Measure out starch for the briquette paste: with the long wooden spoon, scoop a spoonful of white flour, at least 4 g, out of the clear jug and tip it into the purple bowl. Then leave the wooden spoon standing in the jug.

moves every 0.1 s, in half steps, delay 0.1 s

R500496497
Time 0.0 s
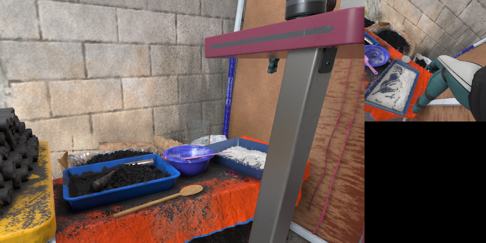C512 R594503489500600500447500585096t515488623i521606624m504606625r487607622e621361438

Rm500498500
Ri498500500m500481499r500489501
Ri496500500m500456485r500458494
Ri495500500m502444462r502436467
Ri496500500m502457456r503447447
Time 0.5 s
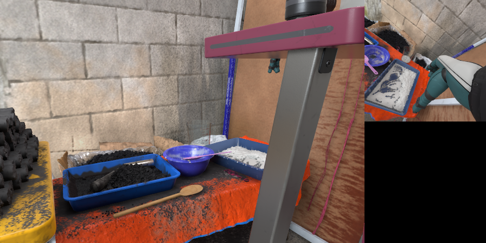C512 R594503489500600500447500585087t515488623i518605624m504574619r487580621e621361438

Rm502480467r502475456
Rr501495477
Rm500498493r500499493
R499498499t500501501i500498501m500500495r500500495
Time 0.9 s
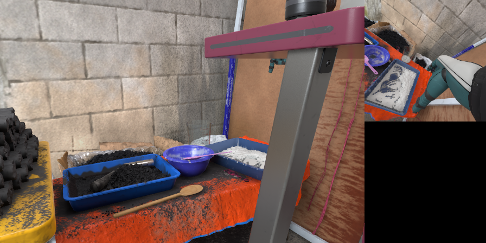C512 R594503489500600500447500585072t515488623i515605624m506543578r490539571e621361438

R490502493t500512502i500484500r500501496
R475510482t500512501
R451524470t500514501
R431536459i500489486
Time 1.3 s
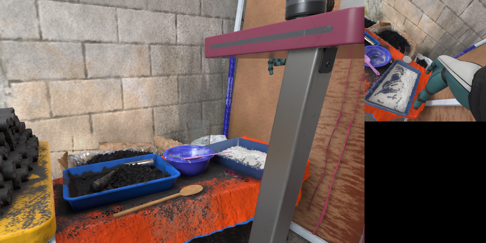C512 R591505486500600500447500585055t515497624i515590624m506543574r490540566e619361440

R421542453i501488483
R418544450503500500500t500500497i501490485
R417544448t500504494i501491494
R415546447t501510486i501490499
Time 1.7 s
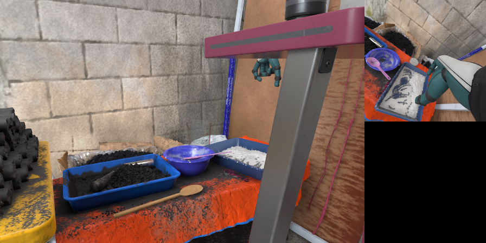C512 R573515477500600501448499585041t515504624i516577608m506544574r490540566e603368450

R415546447t500511483i500495500
R417546448t500510487i500495500
R415546447t500509493i500498500
R415544450501500501500t501511498
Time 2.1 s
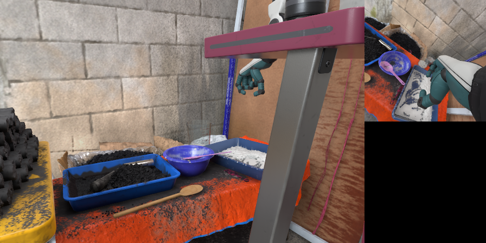C512 R555526466500600501448499585024t516517607i517569608m506543574r490540566e583379459

R414546448t501503499i501497499
R417546448t501508498i502489496m500500498r500500497e408566507
R414546448t501501500i500499500m500500501r501500500e408566498
R415544450t500502500i499502501m500500501r500500501e409562488
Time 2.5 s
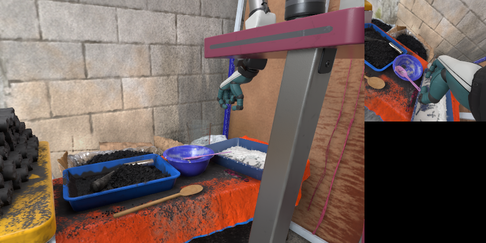C512 R536536455499600501448499585012t517526605i518562606m506543573r490540565e562394463

R415544447t500500501e408562481
R415544447501500501500e413562475
R414546448e417560471
R417546451e424558467
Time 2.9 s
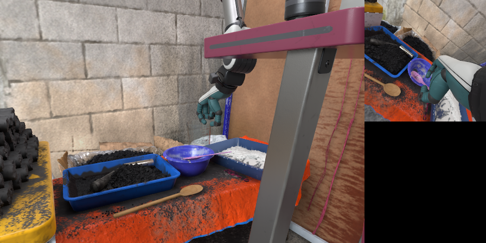C512 R518547444499600502448498585013t517527606i517567608m506543574r490540567e542407459

R415546450e428556462
R415544447e431556459
R417544448503500500500e437554456
R417546448e441556455
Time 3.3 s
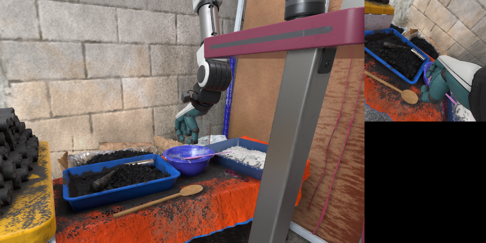C512 R499557434499600502448498585013t517527606i517567608m506543574r490540567e526419451

R417546451
R417544451
R417544448
R417544448e459556450
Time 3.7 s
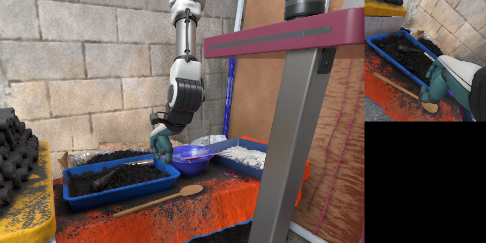C512 R481568423499600503448497585013t517527606i517567608m506543574r490540567e513430440

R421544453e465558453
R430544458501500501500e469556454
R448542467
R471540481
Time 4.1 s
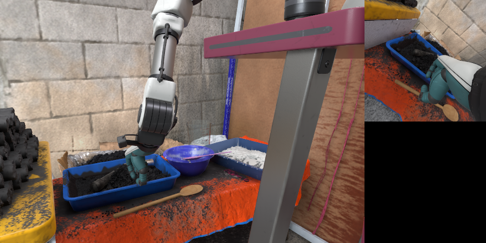C512 R464578413499600503448497585013t517527606i517567608m506543574r490540567e505442429

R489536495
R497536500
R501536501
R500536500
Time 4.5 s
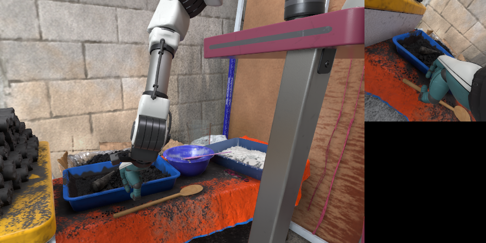C512 R462587412499600503448497585013t517527606i517567608m506543574r490540567e503451425

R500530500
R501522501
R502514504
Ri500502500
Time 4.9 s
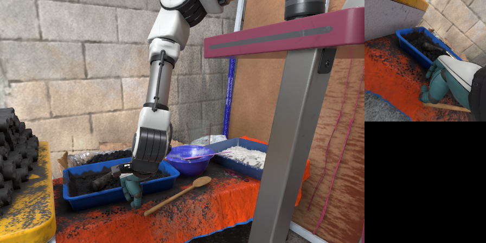C512 R462593412498600504447496585013t517527606i517566608m506543574r490540567e503457423

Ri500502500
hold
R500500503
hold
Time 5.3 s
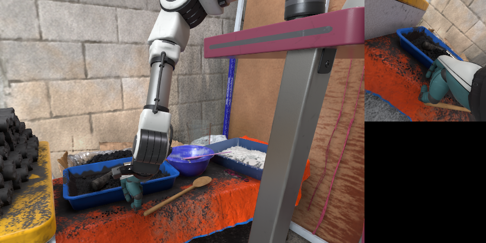C512 R462594412498600504447495585013t517527606i517567608m506543574r490540567e503458423

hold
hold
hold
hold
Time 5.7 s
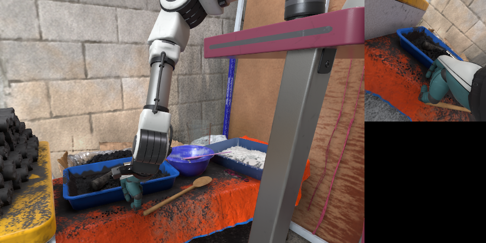C512 R462594412498600504448495585013t517527606i517567608m506543574r490540567e503458423

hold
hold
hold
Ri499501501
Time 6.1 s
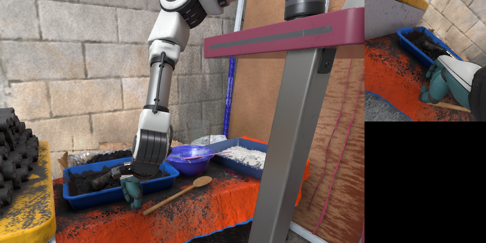C512 R462594412498600504448495585013t517527606i517567608m506543574r490540567e503458423

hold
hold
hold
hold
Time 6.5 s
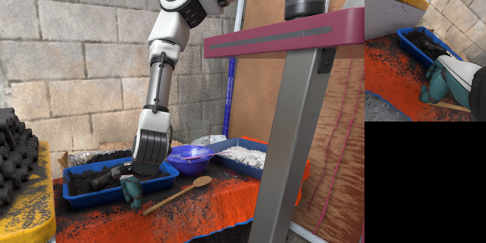C512 R461594412498600504448495585014t517527606i517568609m506543574r490540567e503458423

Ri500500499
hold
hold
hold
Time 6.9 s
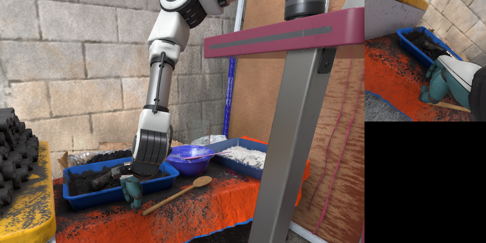C512 R461594412498600504447495585013t517527606i517567608m506543574r490540567e503458423

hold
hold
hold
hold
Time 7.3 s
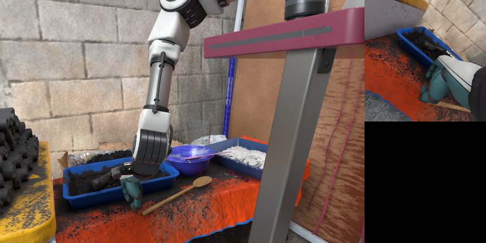C512 R461594412498600504447495585013t517527606i517567608m506543574r490540567e503458423

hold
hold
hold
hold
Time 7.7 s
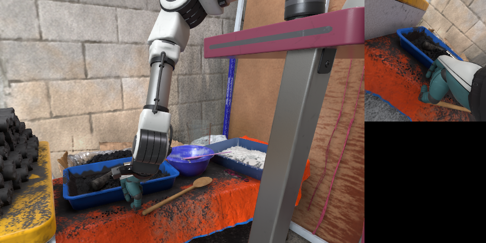C512 R461594412498600504447495585013t517527606i517567608m506543574r490540567e503458423

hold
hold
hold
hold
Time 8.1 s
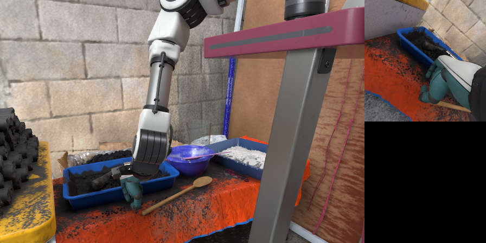C512 R461594412498600504447495585013t517527606i517567608m506543574r490540567e503458423

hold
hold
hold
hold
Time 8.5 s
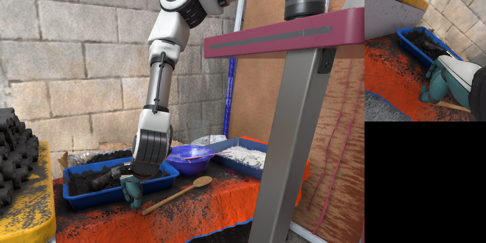C512 R461594412498600504447495585013t517527606i517567608m506543574r490540567e503458423

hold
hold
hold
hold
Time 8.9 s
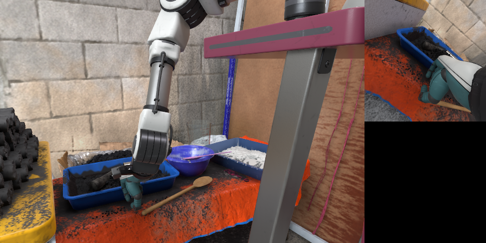C512 R461594412498600504447495585013t517527606i517567608m506543574r490540567e503458423

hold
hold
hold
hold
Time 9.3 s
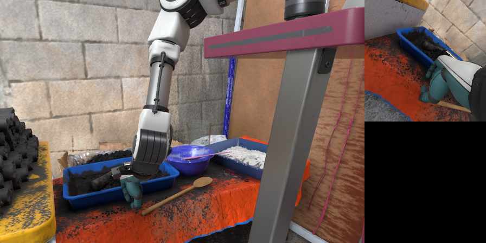C512 R461594412498600504447495585013t517527606i517567608m506543574r490540567e503458423

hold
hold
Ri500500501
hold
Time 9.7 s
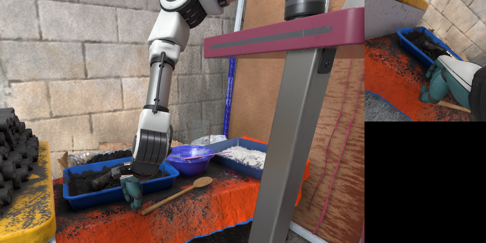C512 R461594412498600504447495585013t517527606i517567608m506543574r490540567e503458423

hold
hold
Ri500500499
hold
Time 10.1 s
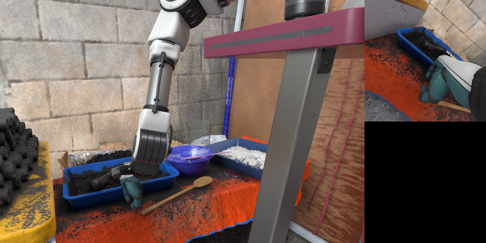C512 R461594412498600504448495585013t517527606i517567609m506543574r490540567e503458423

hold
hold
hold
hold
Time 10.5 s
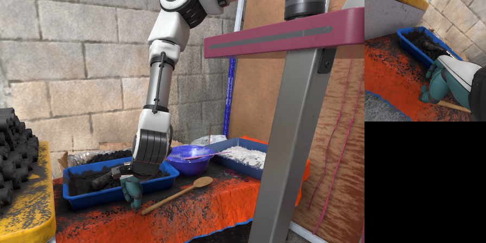C512 R461594412498600504448495585013t517527606i517567608m506543574r490540567e503458423

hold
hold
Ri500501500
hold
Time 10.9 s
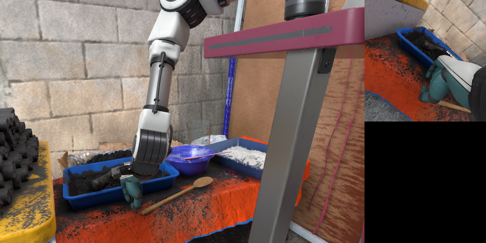C512 R461594412498600504448495585013t517527606i517567608m506543574r490540567e503458423

hold
R503490503
R506482503
R516476507497496500500e509480522
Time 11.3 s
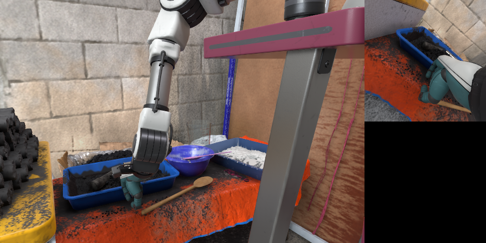C512 R462593413498600504448496585014t517527606i517568608m506543574r490540567e503457423

R530478509499490501500i500499500e513478529
R546484516500484500500e516480532
R554494518500482500500e518488533
R557498521500482500500e521492536
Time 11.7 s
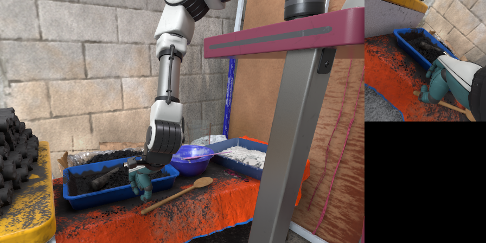C512 R469589415498600503440496580013t517527606i517567608m506543574r490540567e505453429

R554500518500482500500
R543510513500486500500
R524518506
R513518504500498500500
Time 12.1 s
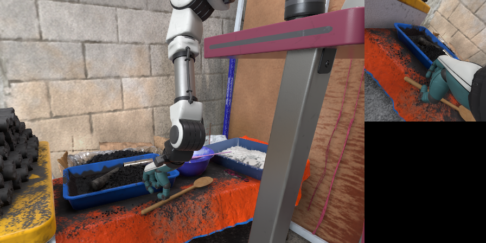C512 R479591418497600503432496573013t517527606i517567608m506543574r490540567e509453435

R503512500
R501506499
hold
hold
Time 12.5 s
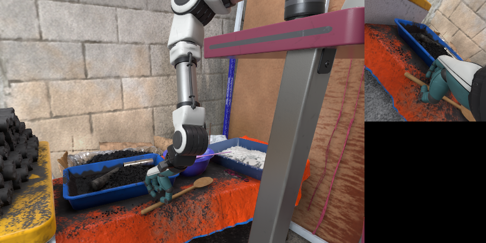C512 R480594419497600503431496572013t517527606i517567608m506543574r490540567e510456435

hold
hold
hold
R500494497
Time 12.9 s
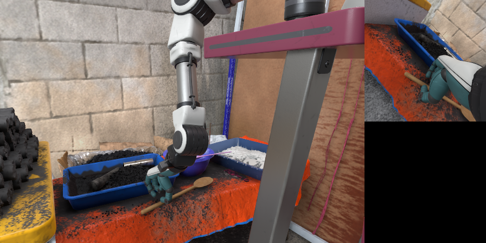C512 R480594419497600503431496573013t517527606i517567608m506543574r490540567e510456435

hold
hold
hold
hold
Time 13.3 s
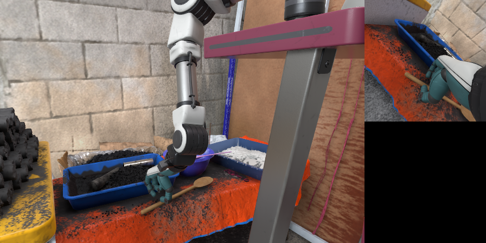C512 R480594419497600503431496572013t517527606i517567608m506543574r490540567e509455435

hold
hold
hold
hold
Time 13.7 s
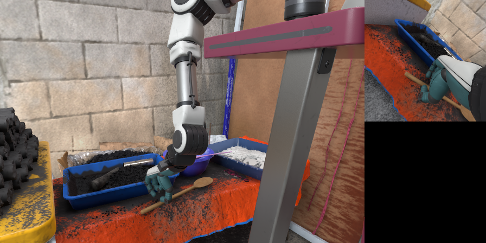C512 R480594419497600503431496573013t517527606i517567608m506543574r490540567e509455435

hold
hold
R500498500
R499502499
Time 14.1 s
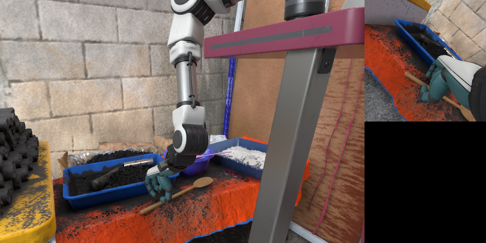C512 R480594419497600503431496573013t517527606i517567608m506543574r490540567e509455435

R496504499
R496506499500502500500
R496506499
R497508500500502500500
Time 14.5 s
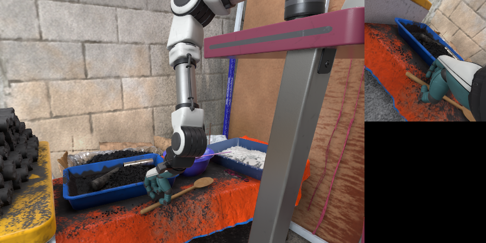C512 R479595419497600503432496573013t517527606i517567608m506543574r490540567e509457435

R497508500
R499508499
R501508499
R501506499
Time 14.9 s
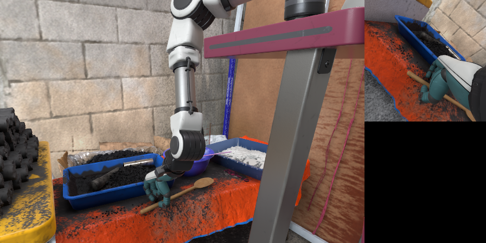C512 R479598419498600503432496574013t517527606i517567608m506543574r490540567e509459434

R500506500
R500508500
R501508499
R501508499
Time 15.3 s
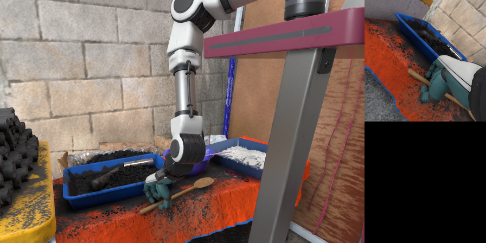C512 R479600419497600503432496574013t517527606i517567608m506543574r490540567e509461433

R501508499
R501496499
hold
hold
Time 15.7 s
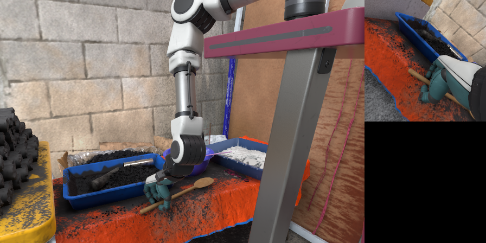C512 R479600419497600503432496574013t517527606i517567608m506543574r490540567e509461433

hold
hold
hold
hold
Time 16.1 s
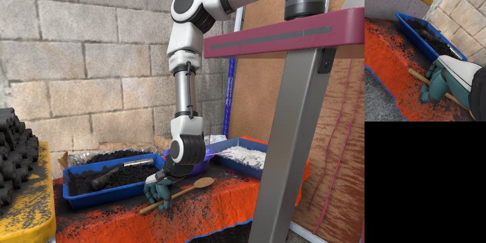C512 R479600419497600503432496574013t517527606i517567608m506543574r490540567e509461433

hold
hold
Ri500500501
hold
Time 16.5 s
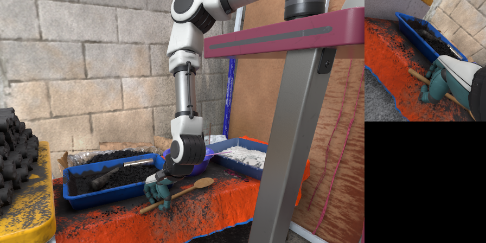C512 R479600419497600503432496574013t517527606i517567608m506543574r490540567e509461433

hold
hold
Rt500505500i500495500
hold
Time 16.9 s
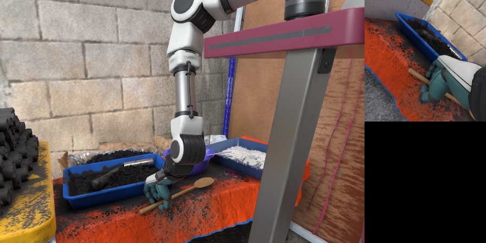C512 R479600419497600503432496574013t517527606i517567608m506543574r490540567e509461433

Ri501495500
Ri501495500
Ri501495500
Rt500501500i500495500
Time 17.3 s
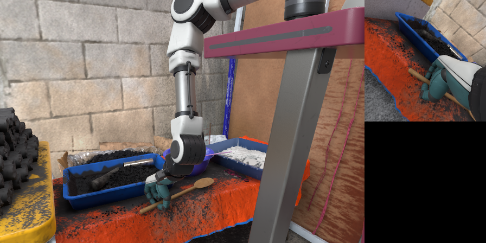C512 R479600419497600503432496574005t517532606i518561608m506543574r490540567e509461433

Rt500503500i500495500
Rt500504500i500495500
R501500499t501503498i501497498m500500499r500500499
Rt502510494i502491494m500500497r500500497
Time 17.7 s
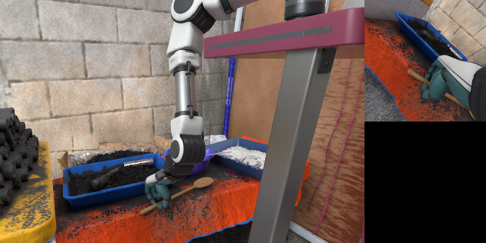C512 R479600419497600503432496574002t517533607i518557608m506543574r490540567e509461433

Rt502515491i503486491
Rm500500497r500500497
Rt502516492i503485492m500500497r500500497
Rm500500497
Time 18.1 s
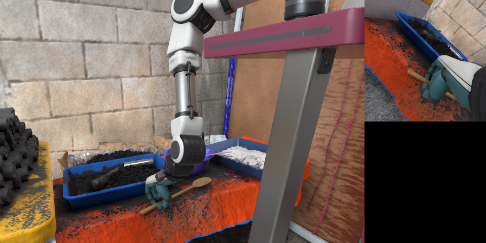C512 R479600419497600503432496574000t517535605i519556606m506543571r490540563e509461433

R500500500m500500497r500500497
Rm500500497r500500497
R501500499
Rm500500497r500501497
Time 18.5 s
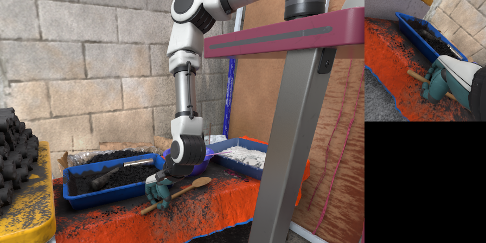C512 R479600419497600503432496573000t517535605i519556607m506543567r490540560e509461433

hold
hold
Rm500501498r500501499
R500496500
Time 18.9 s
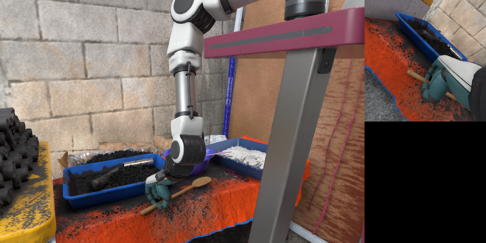C512 R479600419497600503432496574000t517535605i519556607m506543565r490541557e509461433

R501492499499500501500
R501486499496500504500i503485491m500501499r500501499
R503468500490500513500
R506448503485500519500
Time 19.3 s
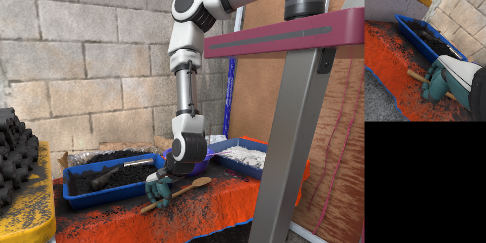C512 R479598418495600500432496574000t517535605i519556608m506545563r490542556e510460434

R510432504479500525500
R514426505475500526500
R519422509474500528500
R523424511475500529500
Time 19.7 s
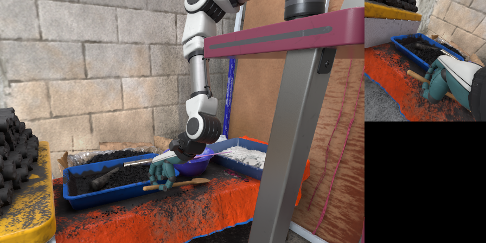C512 R481584419477596485433496574000t517535605i519556608m506545563r490543556e519453448

R527426515475500529500e594478581
R530428518475500529500
R533434520475500529500
R536436523475500529500
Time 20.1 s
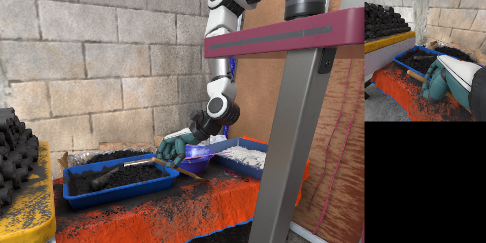C512 R486568422458585469434495575000t517535605i519556608m506545563r490543556e538446464

R539434526477498527500
R537432522477498525500
R534420516479500522500
R531406513485502519500
